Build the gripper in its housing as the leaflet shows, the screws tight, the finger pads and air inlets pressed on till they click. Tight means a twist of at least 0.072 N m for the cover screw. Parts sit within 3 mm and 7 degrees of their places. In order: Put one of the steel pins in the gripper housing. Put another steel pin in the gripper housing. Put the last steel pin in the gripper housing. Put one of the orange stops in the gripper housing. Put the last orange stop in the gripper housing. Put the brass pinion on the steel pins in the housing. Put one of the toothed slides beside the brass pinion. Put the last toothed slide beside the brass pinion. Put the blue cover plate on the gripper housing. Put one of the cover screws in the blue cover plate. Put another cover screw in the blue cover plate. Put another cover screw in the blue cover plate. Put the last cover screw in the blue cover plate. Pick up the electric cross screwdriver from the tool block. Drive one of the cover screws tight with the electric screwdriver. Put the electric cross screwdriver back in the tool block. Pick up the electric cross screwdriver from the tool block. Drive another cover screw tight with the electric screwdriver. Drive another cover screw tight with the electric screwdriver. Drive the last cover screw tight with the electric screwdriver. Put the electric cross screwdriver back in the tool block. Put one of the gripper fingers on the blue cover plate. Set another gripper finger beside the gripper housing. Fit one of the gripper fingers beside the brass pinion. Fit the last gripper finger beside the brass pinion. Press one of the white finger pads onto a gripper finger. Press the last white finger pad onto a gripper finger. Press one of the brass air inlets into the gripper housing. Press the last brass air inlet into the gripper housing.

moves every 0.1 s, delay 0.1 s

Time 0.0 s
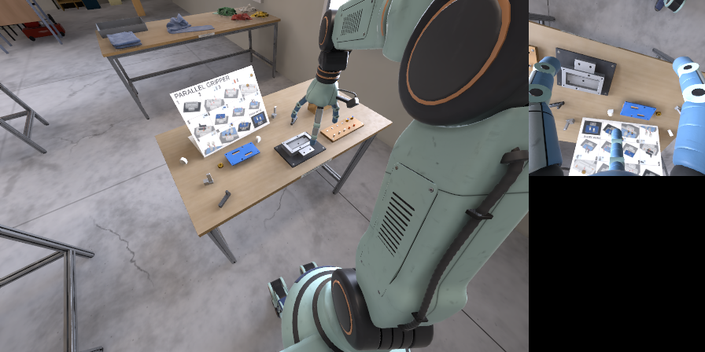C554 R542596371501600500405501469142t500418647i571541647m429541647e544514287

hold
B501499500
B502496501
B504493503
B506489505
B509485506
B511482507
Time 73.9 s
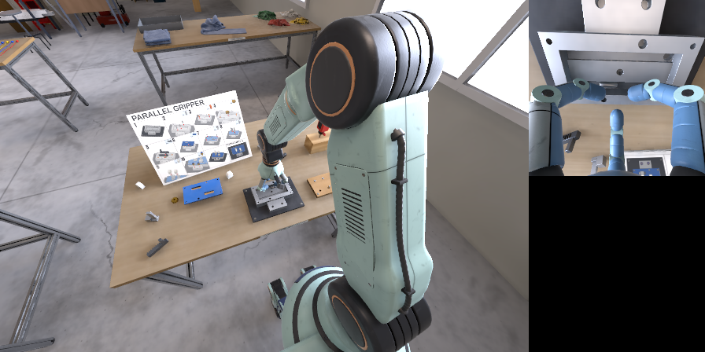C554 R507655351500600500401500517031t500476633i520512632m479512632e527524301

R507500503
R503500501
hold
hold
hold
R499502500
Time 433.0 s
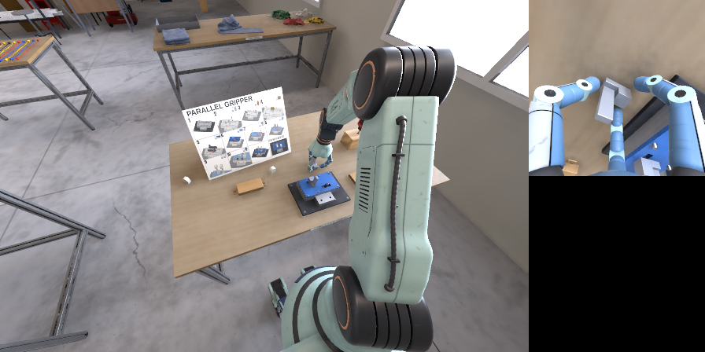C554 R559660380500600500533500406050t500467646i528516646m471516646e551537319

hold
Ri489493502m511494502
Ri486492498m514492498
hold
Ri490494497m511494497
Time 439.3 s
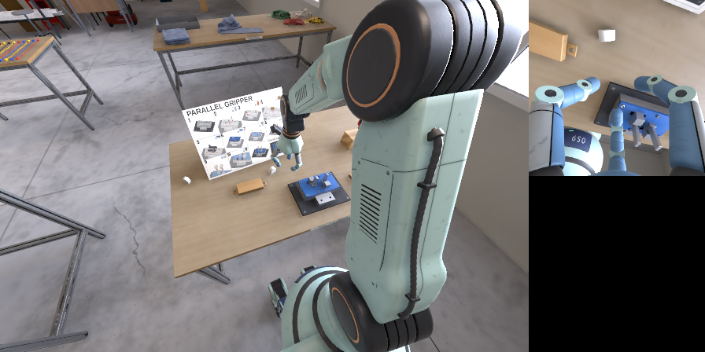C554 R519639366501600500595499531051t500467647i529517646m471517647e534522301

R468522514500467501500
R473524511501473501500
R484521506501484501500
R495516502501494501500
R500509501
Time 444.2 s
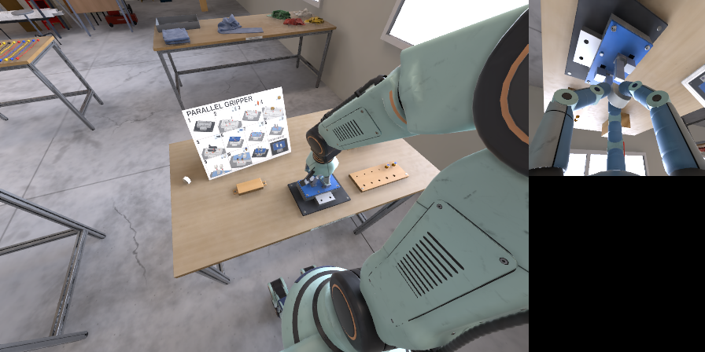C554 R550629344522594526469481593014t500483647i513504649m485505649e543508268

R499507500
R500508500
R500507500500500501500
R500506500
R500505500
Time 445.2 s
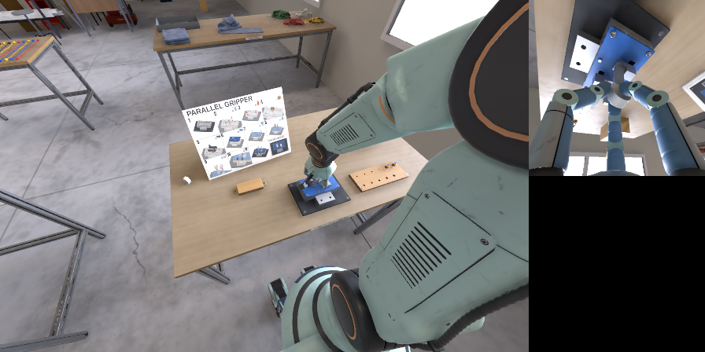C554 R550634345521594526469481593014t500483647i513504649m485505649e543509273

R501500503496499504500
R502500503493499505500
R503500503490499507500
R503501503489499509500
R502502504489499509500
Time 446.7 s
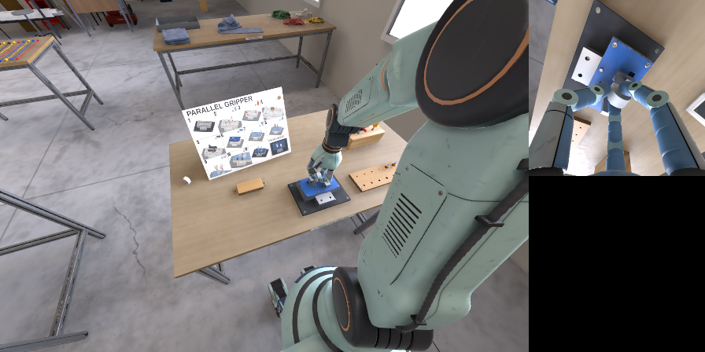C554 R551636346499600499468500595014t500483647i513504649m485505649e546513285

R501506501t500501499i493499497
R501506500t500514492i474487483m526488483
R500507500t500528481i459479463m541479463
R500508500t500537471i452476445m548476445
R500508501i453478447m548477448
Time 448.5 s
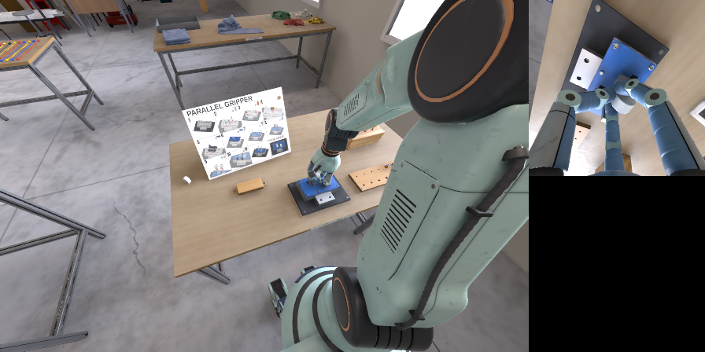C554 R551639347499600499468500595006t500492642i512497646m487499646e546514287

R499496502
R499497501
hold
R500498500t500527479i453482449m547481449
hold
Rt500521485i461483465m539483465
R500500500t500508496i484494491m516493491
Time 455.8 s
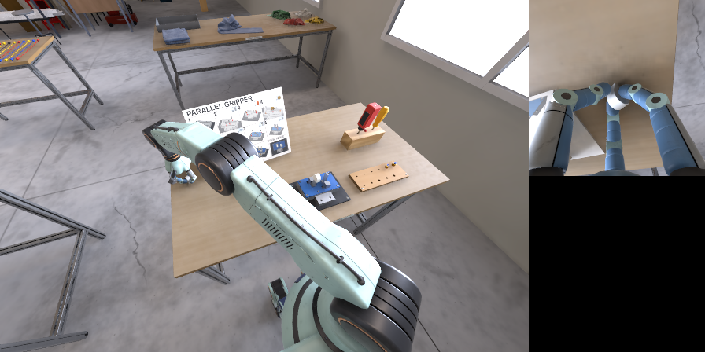C554 R416659361500600500409500542015t500482646i508507648m483503650e481571308

R500474500
R503462500500501500500
R517455500499503500500
R533454500498506500500
R547458500497508499500
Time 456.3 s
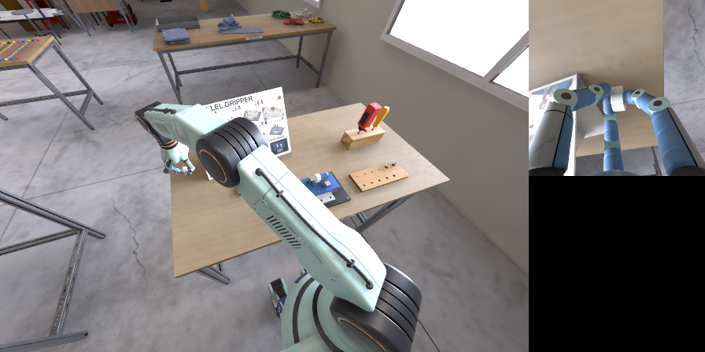C554 R422641361500600499410500544016t500483646i504515648m485497648e485561307

R557467499496509499500
R562474499495510499500
R564479499495511499500
R566483499495511499500
R567485499495511499500
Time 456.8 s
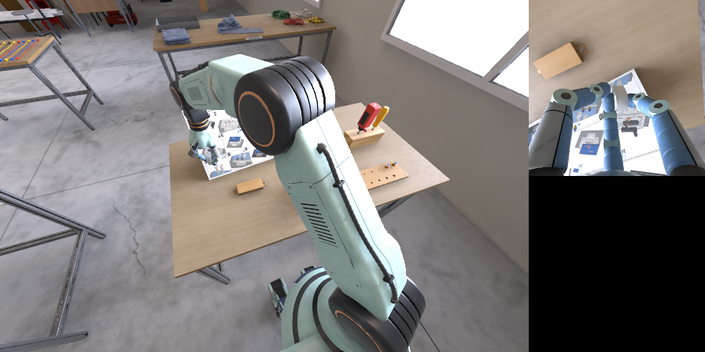C554 R457625359499600491421504562016t500482647i501519647m492493644e510532302

R567487499495511500500
R567490499495511500500
R567492499495511500500
R567493500495511500500
R568494500495511500500
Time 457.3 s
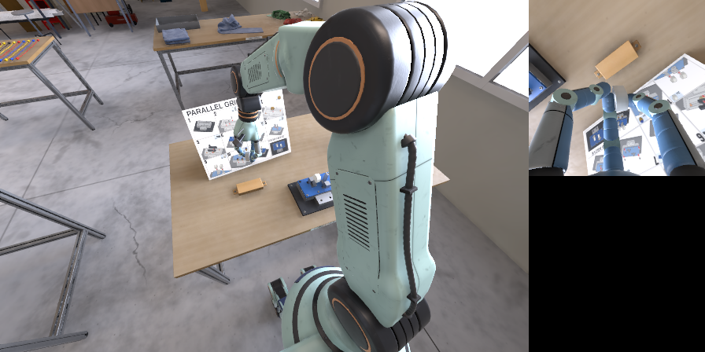C554 R490620358495599484434508575016t500482647i501519647m492493644e525522297

R569495499495511500500
R568496499495511500500
R568498499495511501500
R568499499496511501500
R568500499496511501500
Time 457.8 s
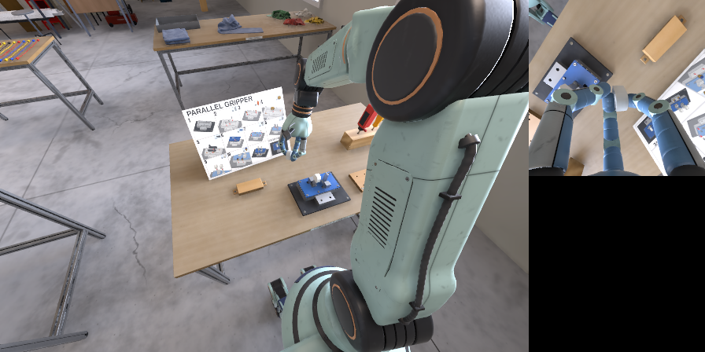C554 R527617356488597477451514586016t500482647i500519646m492493644e540517294

R567501499496510501500
R566503499496510501500
R557505499496509501500
R544508500498507501500
R526515500499504500500
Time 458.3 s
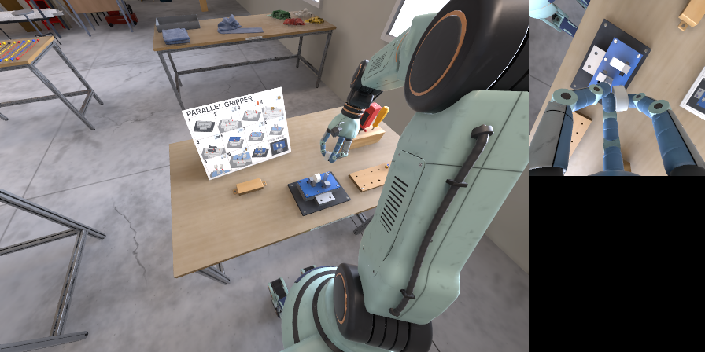C554 R560618355479594474467518593016t500482647i500519646m492493644e552519296

R511521500499502499500
R503521500
R501518500
R501510500
hold
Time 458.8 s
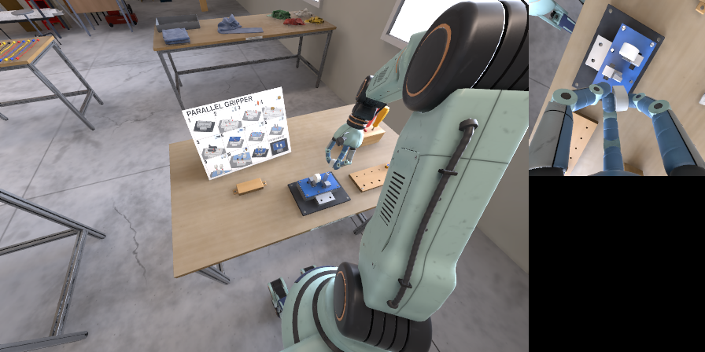C554 R565628355479594474470519593016t500482647i500519646m492493644e556522302

R500500500
hold
R500499500
R499493498
R499485494
R497478484
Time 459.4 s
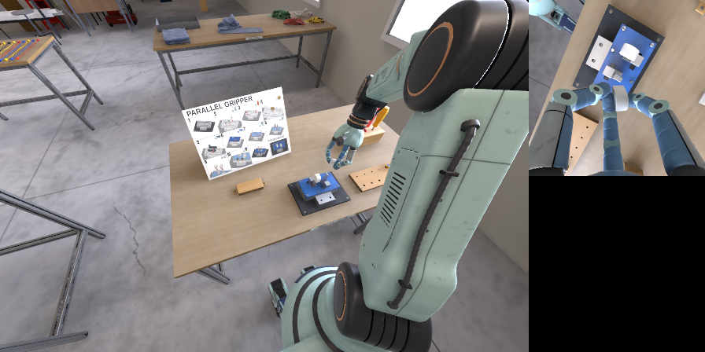C554 R565626354479594474470519593016t500482647i500519646m492493644e556522301

R495475475
R496482476
R497491483
R498497492
hold
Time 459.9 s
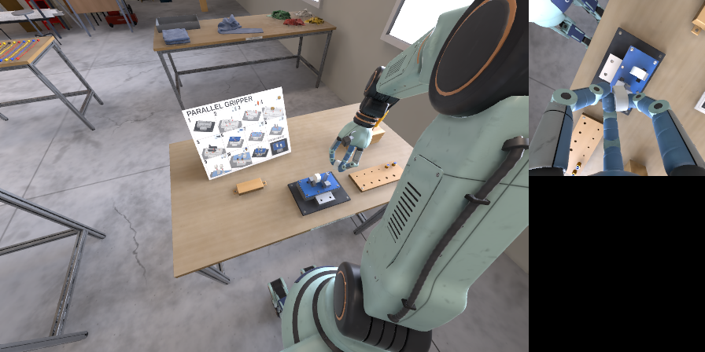C554 R563617344479594474470519593016t500482647i500519646m492493644e553515289

hold
hold
B499501499
B498504499
R500499499 B497508498
B496511496
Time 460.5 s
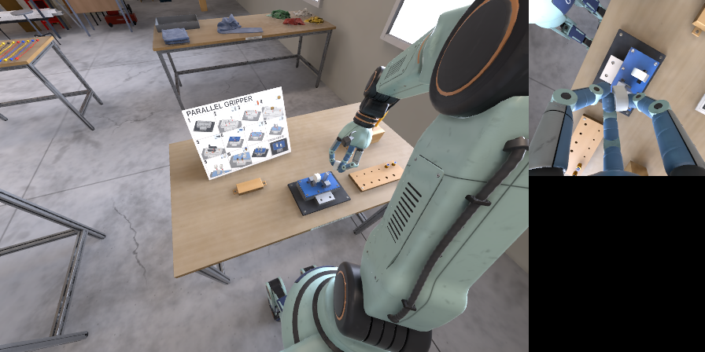C554 R563617344479594474470519593016t500482647i500519646m492493644e552515288

B495514495
B493517494
B492519493
B491522493
B490525492
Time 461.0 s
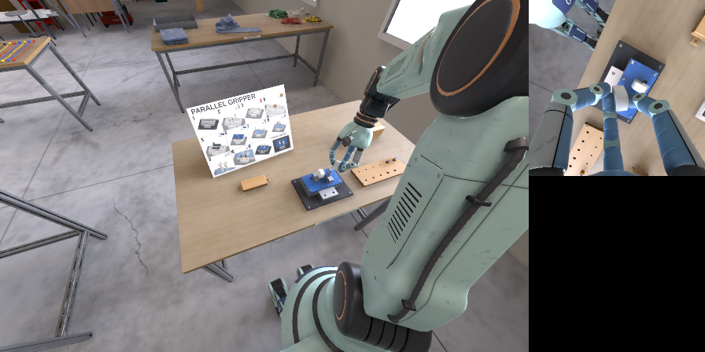C554 R563617344479594474470519593016t500482647i500519646m492493644e552515289

B489527491
B489529490
B488531489
B487533489
B486534488
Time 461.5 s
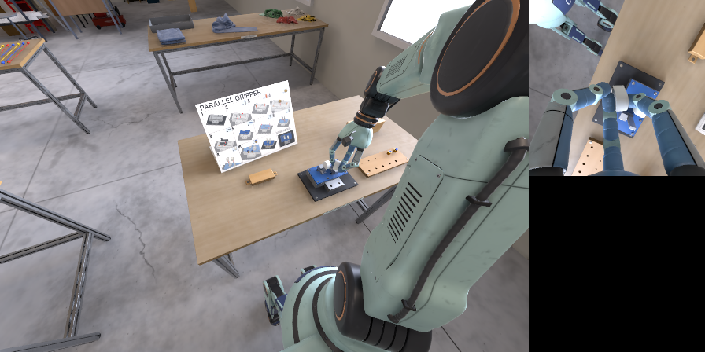C554 R563617344479594474470519593016t500482647i500519646m492493644e552515289

R500500500 B485536488
B485537488
B485538487
B485538487
B485538487
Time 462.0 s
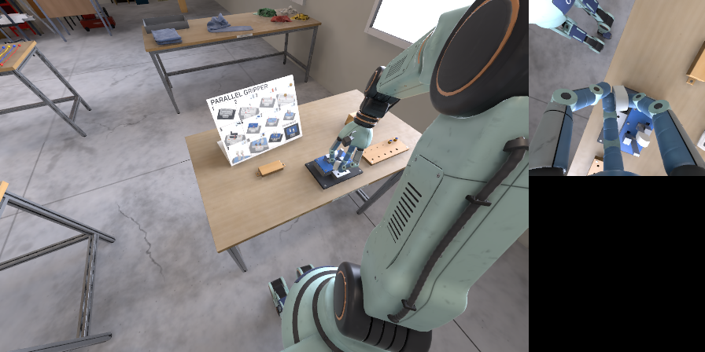C554 R563617344479594474470519593016t500482647i500519646m492493644e551515287

B485539487
B485539486
B485538487
B485537487
B485537487
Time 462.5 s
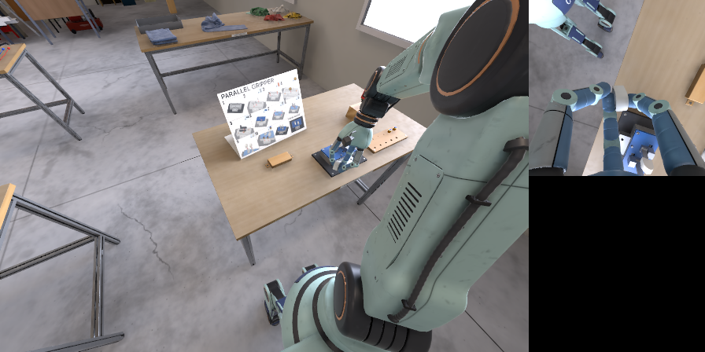C554 R563617344479594474470519593016t500482647i500519646m492493644e553515289

B486536488
B486535489
B487533489
B488531489
B489528490
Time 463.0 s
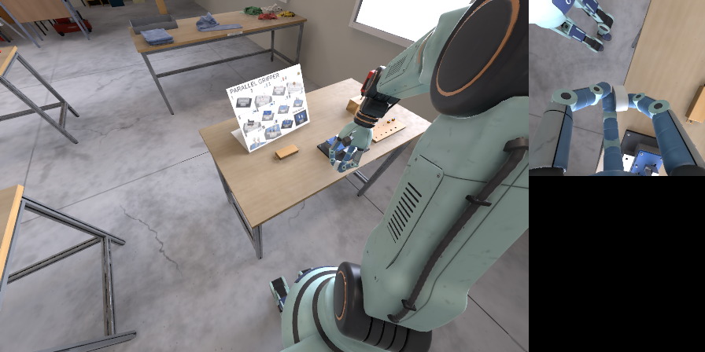C554 R563617344479594474470519593016t500482647i500519646m492493644e553515289

B489526491
B490524492
B491522493
B493519494
B494516494
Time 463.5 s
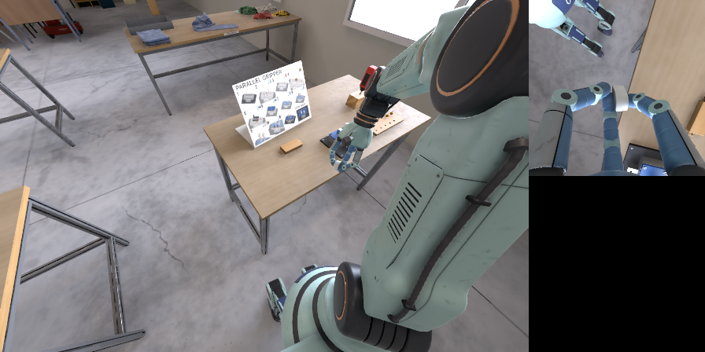C554 R563617344479594474470519593016t500482647i500519646m492493644e553515289

B495513495
B496510497
B497507498
B498504498
hold
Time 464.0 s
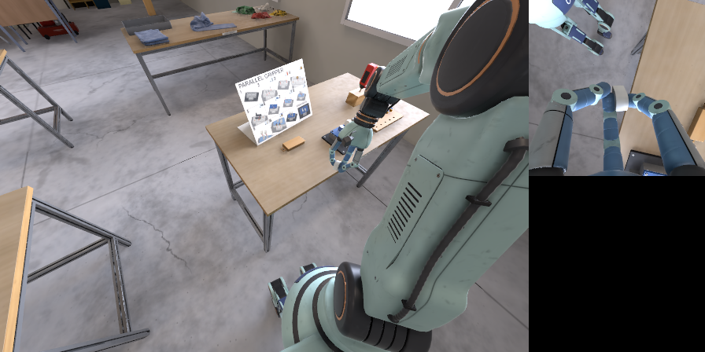C554 R563617344479594474470519593016t500482647i500519646m492493644e553514289

B500502497
B500504494
B501507490
B501510486
B501513483
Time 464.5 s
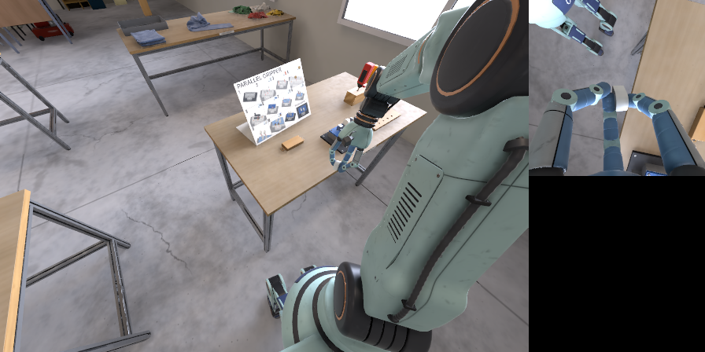C554 R563617344479594474470519593016t500482647i500519646m492493644e552515289

B501515479
B502517476
B502519472
B502521469
B502524466
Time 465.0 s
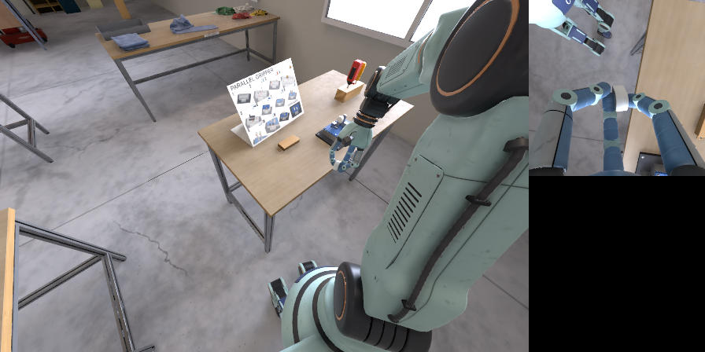C554 R563617344479594474470519593016t500482647i500519646m492493644e552515289

B503526464
B503528461
B504529458
B504531455
B504532454
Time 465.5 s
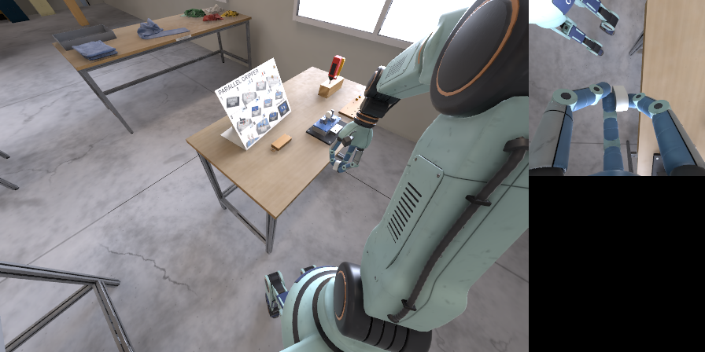C554 R563617344479594474470519593016t500482647i500519646m492493644e552515289

B504534451
B504535449
B504536448
B505537447
B505539446
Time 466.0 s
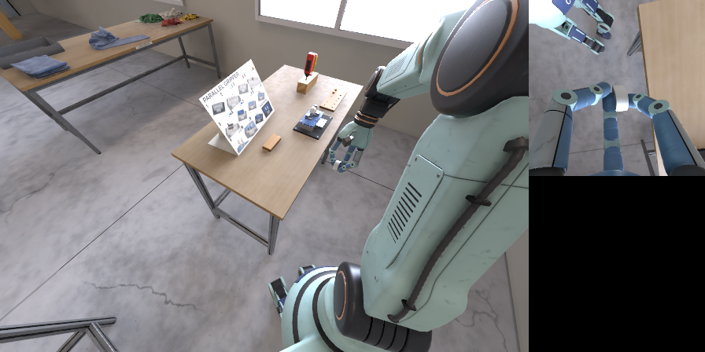C554 R563617344479594474470519593016t500482647i500519646m492493644e551515288

B505539445
B505539444
B505539444
B505539443
B505539444
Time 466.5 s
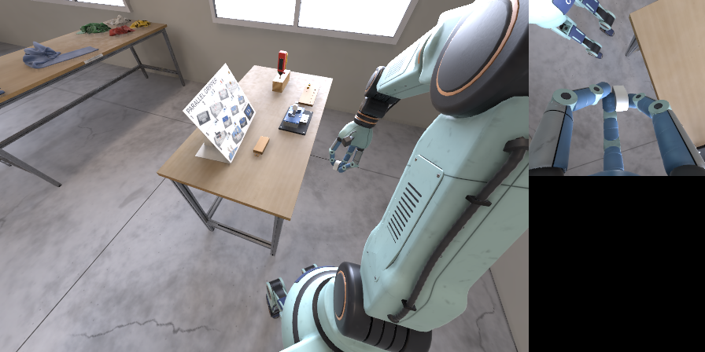C554 R563617344479594474470519593016t500482647i500519646m492492644e552515289

B505539445
B505538445
B505537446
B504536448
B504536449
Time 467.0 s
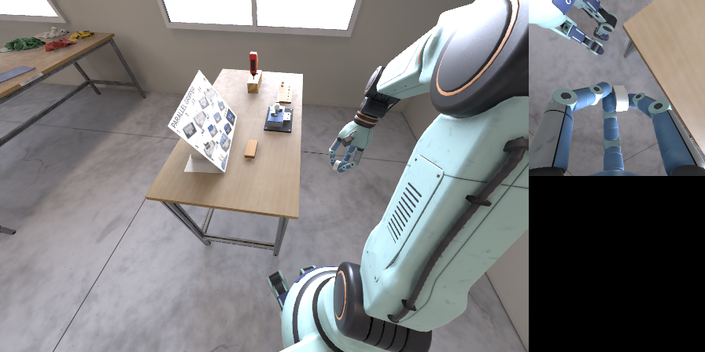C554 R563617344479594474470519593016t500482647i500519646m492492644e553515289

B504535450
B504534452
B504533453
B504530456
B504529458
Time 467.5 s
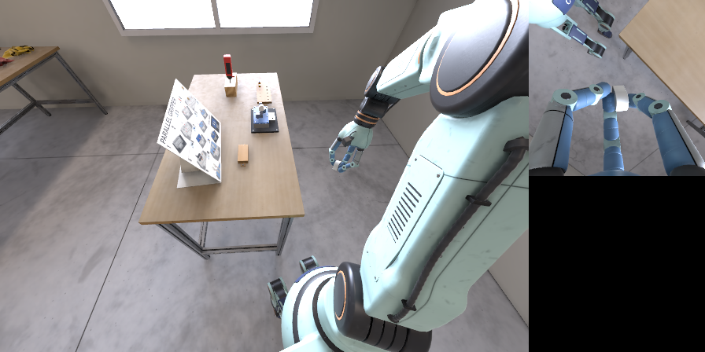C554 R563617344479594474470519593016t500482647i500519646m492492644e553515289

B503527462
B502525464
B502523467
B502521469
B502519473
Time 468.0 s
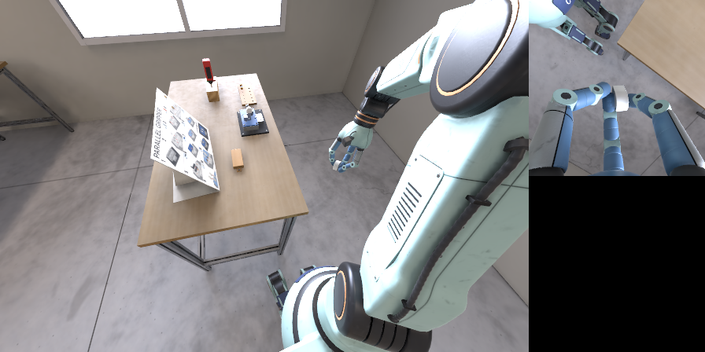C554 R563617344479594474470519593016t500482647i500519646m492492644e552515289

B502516477
B502514480
B501512483
B500509487
B500506491
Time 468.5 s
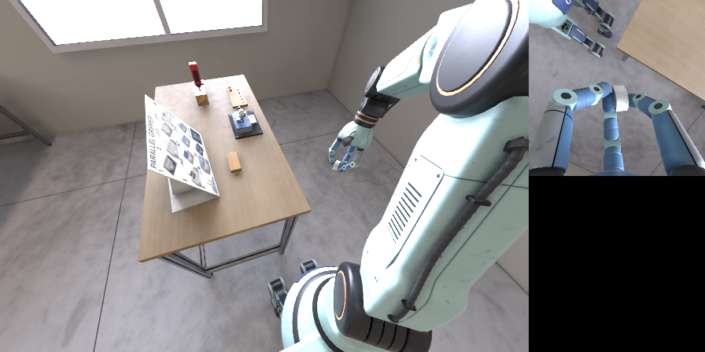C554 R563617344479594474470519593016t500482647i500519646m492492644e552514289

B500504495
hold
hold
hold
R500500500
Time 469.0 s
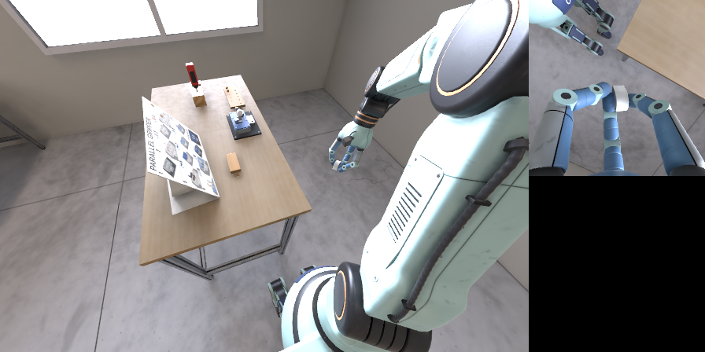C554 R563617344479594474470519593016t500482647i500519646m492492644e553515289

R497501500499501498500
R493502500497502496500
R487506500496504493500
R482511500495505489500
R478514500494506486500
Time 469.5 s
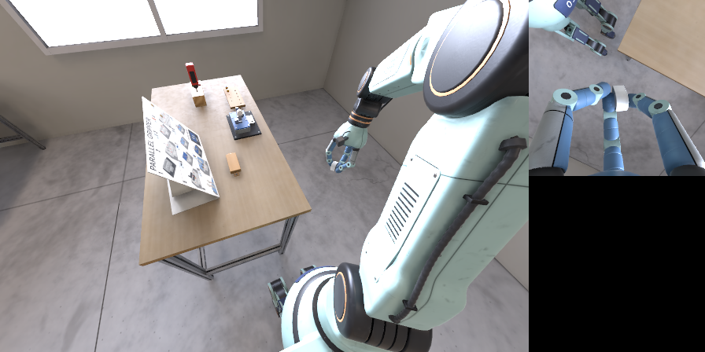C554 R559619344486594470476526594016t500482647i500519646m492492644e550515291

R475515500495507485500
R474515500497507485500
R474515499499507484500
R473514499501506483500
R472514500502506483500
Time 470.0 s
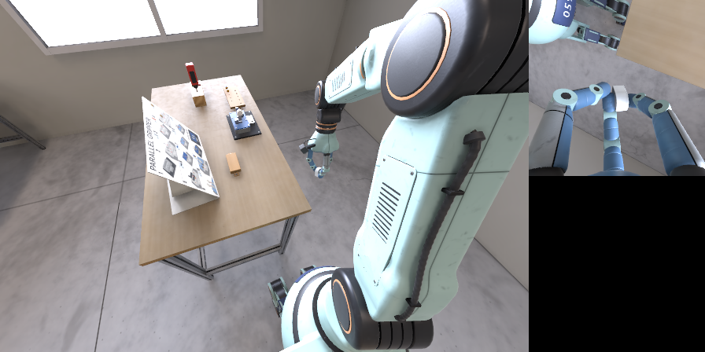C554 R547626344507593464495536593016t500482647i500519646m492492644e543518295

R471514499504506485500
R471514499507505486500
R470513498509505486500
R470512498509505488500
R471511498510504490500
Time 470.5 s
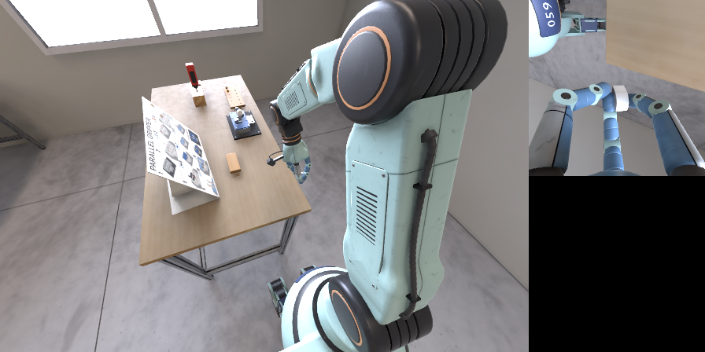C554 R530635344534590473516523596016t500482647i500519646m492492644e530522299

R471511498511503491500
R470510497512503492500
R470509496512503493500
R471509496512502494500
R471508495513502496500
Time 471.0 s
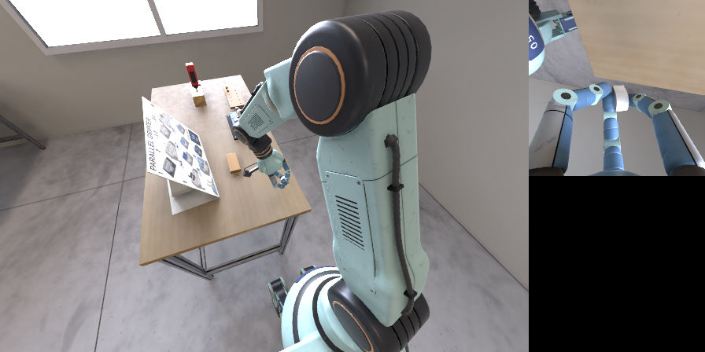C554 R514640343547587490524499597016t500482647i500519646m492492644e518525298

R470508493513502497500
R468509492513502498500
R466509491514501500500
R465508489515501501500
R464508486515501502500
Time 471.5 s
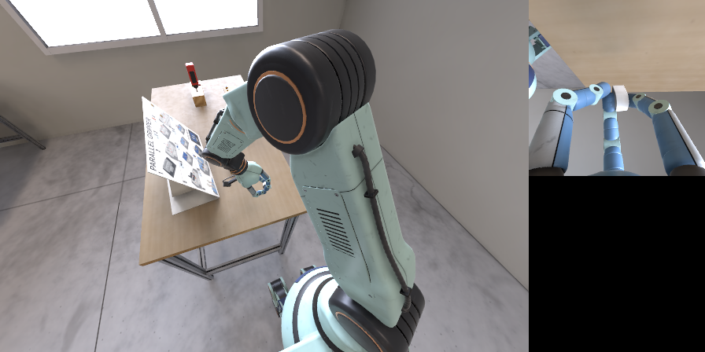C554 R496645340551585511526473593016t500482647i500519646m492492644e507528294

R461509484515501504500
R460509482515501505500
R459509479515500507500
R458510475515500509500
R457509472514500511500
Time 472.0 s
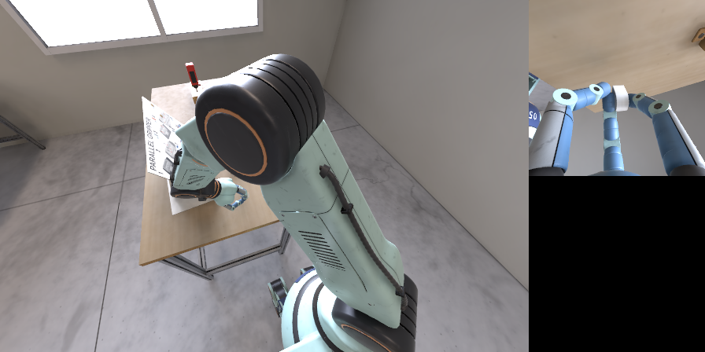C554 R474650331544583535531449581016t500482647i500519646m492492644e495531285

R458509470513500512500
R460509469512499512500
R467509471509499511500
R476508477506499510500
R487509487503500506500
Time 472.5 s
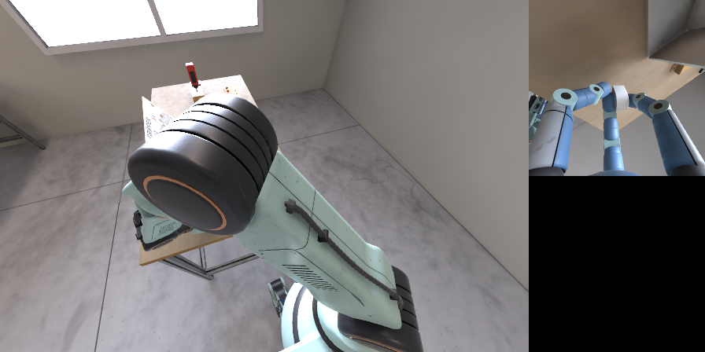C554 R452654315527580554542440569016t500482647i500519646m492492644e486534274

R496509495
R499506499
hold
hold
hold
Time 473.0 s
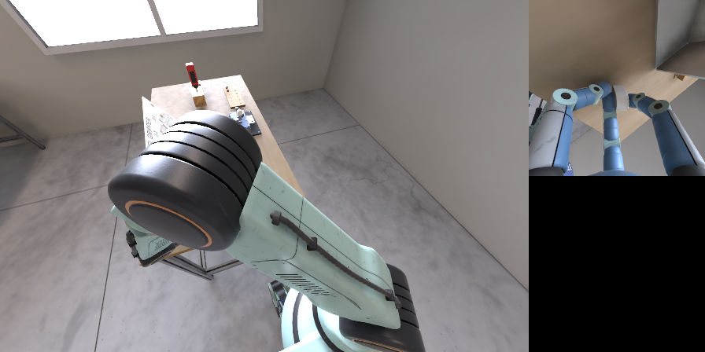C554 R450657313524580555544441567016t500482647i500519646m492492644e484536274

R500502501
R500505501
R501506501500499500500
R501505500
hold
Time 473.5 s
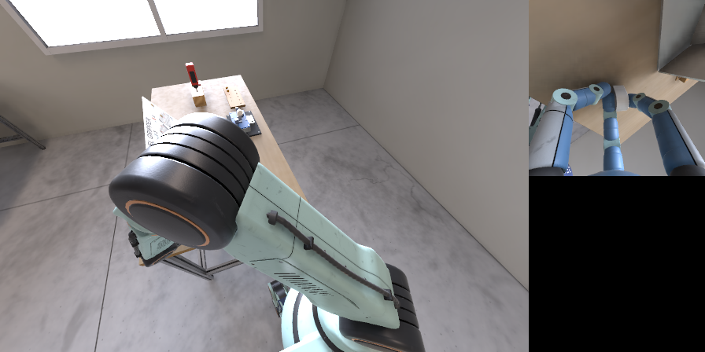C554 R450659313524580555543441568015t500482646i500519646m492492644e483537274

Ri510482499
Ri510482498
Ri511483497
Ri504479493
Ri495486494m506501498
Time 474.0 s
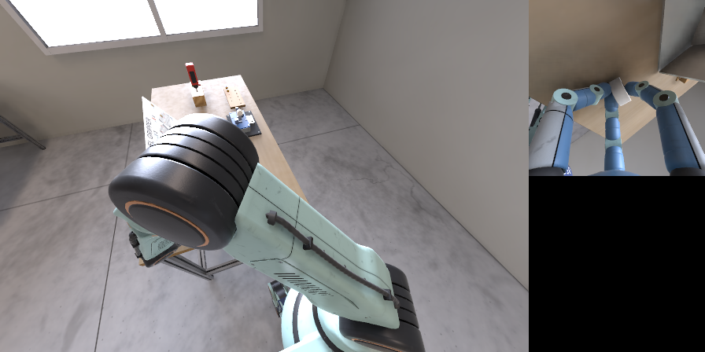C554 R450660313524580555543441568013t500483646i518509649m495496644e483537274

Ri493499499m501499499
R500500501t500499500i492510501m497498500
R500495501t500496500i495510501m496500500
R500489500t500494500i500507500m495502500
R500481500t500487500i509507498m480516501
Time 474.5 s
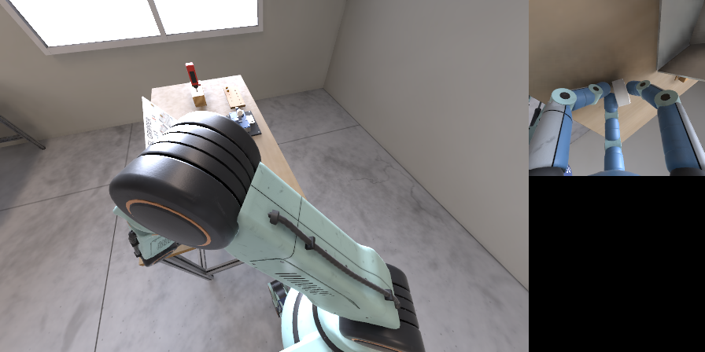C554 R450658313524580555543441568018t500481646i517513649m492495644e483536274

R500474500t500492501i509503498m481518502
R500465500t500496500i506500498m487515501
R500458500i502498499m495508501
R500457500i499498500m500503501
R499462500i499499500
